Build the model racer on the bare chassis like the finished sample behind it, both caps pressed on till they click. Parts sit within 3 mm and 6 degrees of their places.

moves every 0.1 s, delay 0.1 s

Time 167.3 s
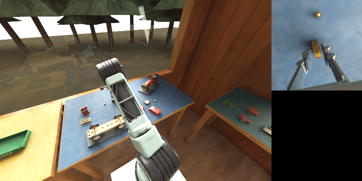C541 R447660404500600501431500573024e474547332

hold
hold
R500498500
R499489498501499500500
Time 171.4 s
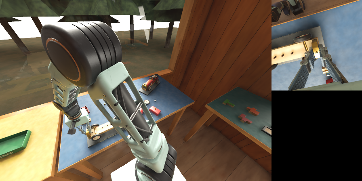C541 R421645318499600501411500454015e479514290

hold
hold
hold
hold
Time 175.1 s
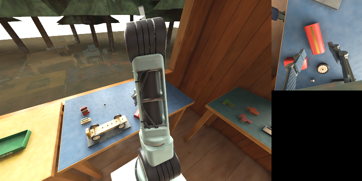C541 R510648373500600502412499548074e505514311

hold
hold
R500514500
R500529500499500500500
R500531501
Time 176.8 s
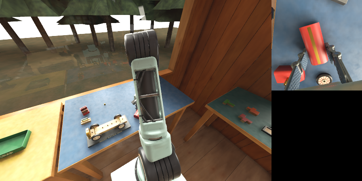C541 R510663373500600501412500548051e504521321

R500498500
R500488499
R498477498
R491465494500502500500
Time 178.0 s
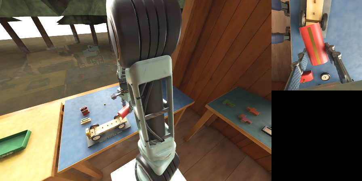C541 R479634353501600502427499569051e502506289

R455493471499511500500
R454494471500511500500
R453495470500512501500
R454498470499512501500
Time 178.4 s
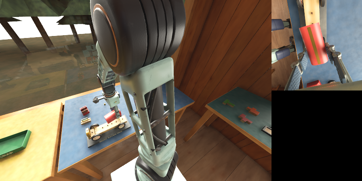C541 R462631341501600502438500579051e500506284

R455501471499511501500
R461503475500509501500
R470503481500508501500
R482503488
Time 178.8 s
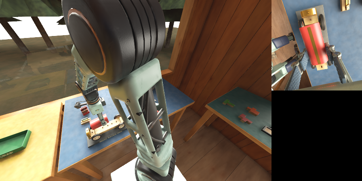C541 R443632329501600501452499588051e493507282

R491503494500502501500
R497502498
hold
hold
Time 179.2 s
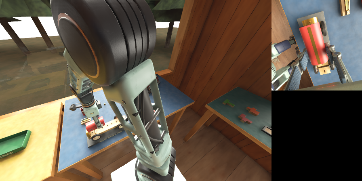C541 R440633327500600501454499589051e492508282

hold
hold
hold
R501500500
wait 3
R500508500
R500518501500501500500
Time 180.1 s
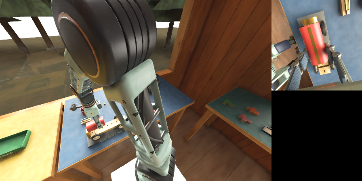C541 R440634327500600501454499589051e491508282

R499523500
R499521499
R500517499
R500514500500500501500
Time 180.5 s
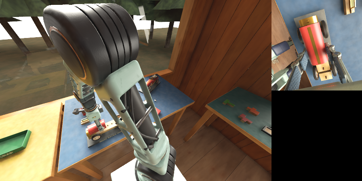C541 R440644327501600501454499589051e485510285

R500511500
R500509500
R500507500
R500505500
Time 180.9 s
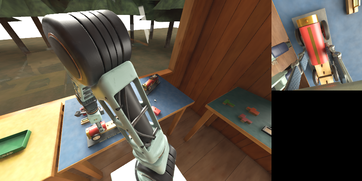C541 R440648327500600501455499589051e483512287

hold
hold
R501501500500500500514
hold
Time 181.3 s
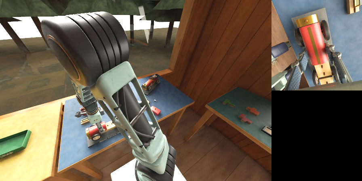C541 R440648327500600501455499589053e482512287

R500500500
hold
R500497500
R500485500
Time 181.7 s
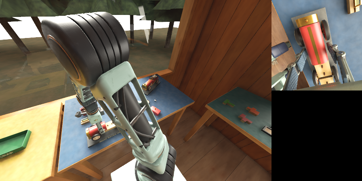C541 R440648327500600501455499589065e482512287

R499471501500499500500
R496466503500496500500
R491469508500491500508
R479479518500481499500
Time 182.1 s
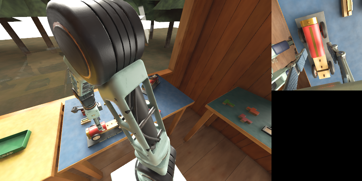C541 R438635329499600501449499586066e489509284

R468489528500470499500
R460500534499463499500
R458505536499460500500
R457509537500460501500
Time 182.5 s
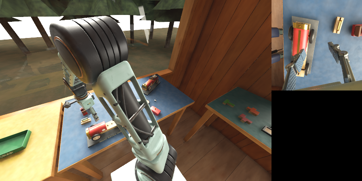C541 R422633342501600500413501549073e478516294

R456512538501459501500
R456514538501458501500
R456515537501458501500
R457516537501459501500
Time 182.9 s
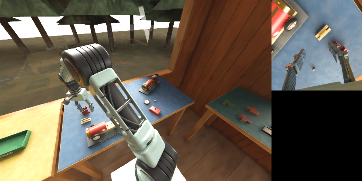C541 R403638359500600501401501489073e466531309

R457517537501460501500
R465516531500467501500
R474512523501475501500
R483507514501484501500
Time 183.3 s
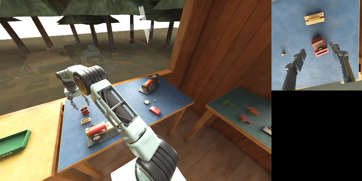C541 R390644371500600500416500446073e458548319

R491503506501492501500
R496501503
hold
hold
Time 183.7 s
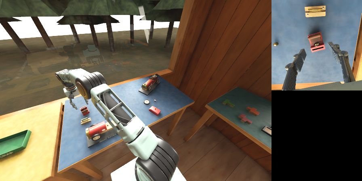C541 R386646374500600501423500437073e455556322

hold
R499517500500499500500
R499533500
R500537500
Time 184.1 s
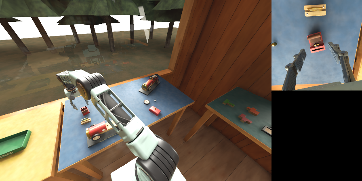C541 R386651374500600501423500436073e455557322

R500529500
R500520500
R500513500500500500466
R500505500
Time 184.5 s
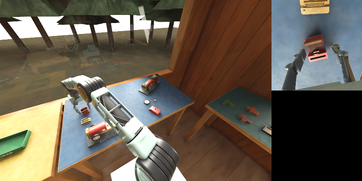C541 R386663374500600501423500436073e453564324

hold
hold
hold
hold
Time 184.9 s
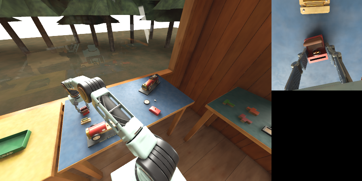C541 R386663374500600501423500436051e453564324

R500498500
R501490499
R504481497500497500500
R515474491500491500500
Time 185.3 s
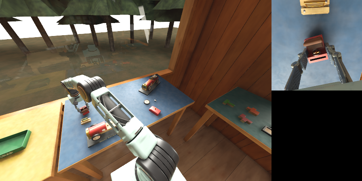C541 R387659373500600501424500435051e454560323

R527472484500485500500
R538470478500479500500
R544471473499474500500
R548472471499472499500
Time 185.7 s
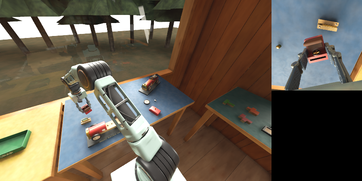C541 R401647364498600502447501415051e468537319

R549474470499471499500
R549477469499471499500
R550479469499470498500
R551481469499470498500
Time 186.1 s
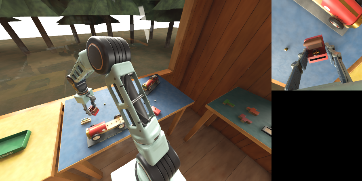C541 R423636351498600501488501401051e486519309

R551484469499470499500
R551488469499470499500
R548493471499472499500
R538501477499478499500
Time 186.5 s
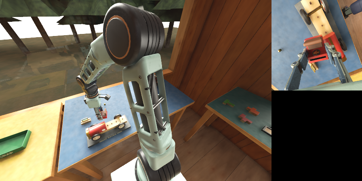C541 R444631338498600501531502405051e502508295

R527507484499484499500
R513509492499491499500
R505508496
R501504499
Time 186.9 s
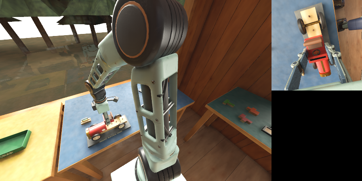C541 R452634333499600500546500411051e505507292

R500501500
hold
hold
R500508500
R499517500
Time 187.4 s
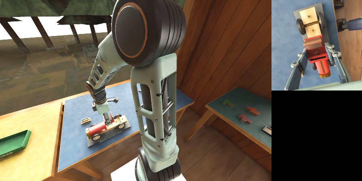C541 R452635333499600500546501411051e504507293

R499521500
R499519500501500500500
R499515499
R499512500
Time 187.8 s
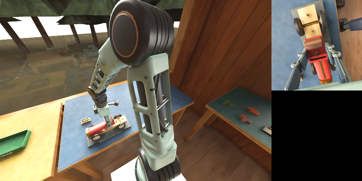C541 R452643333499600500546500411051e502509298

R500510500
R500508500
R500506500
R500505500
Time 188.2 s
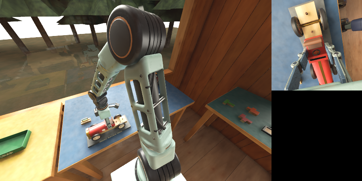C541 R452647333499600501546501411051e500511301

hold
hold
R500501500500500500515
hold
